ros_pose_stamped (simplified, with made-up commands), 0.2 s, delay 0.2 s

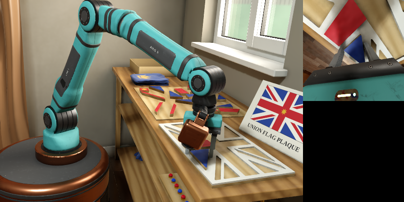R 178 -831 777, 0 0 -100, 64 -77 0, 62. Camera -480 -1409 1202, 59 75 -30, 79 -61 5
pose: {position: {x: 0.1783, y: -0.8306, z: 0.7772}, orientation: {x: -0.940, y: -0.342, z: -0.001, w: 0.001}}
gripper: {position: 0.0617}

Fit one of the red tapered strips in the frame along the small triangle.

pose: {position: {x: 0.1833, y: -0.8162, z: 0.8051}, orientation: {x: -0.940, y: -0.342, z: -0.001, w: 0.000}}
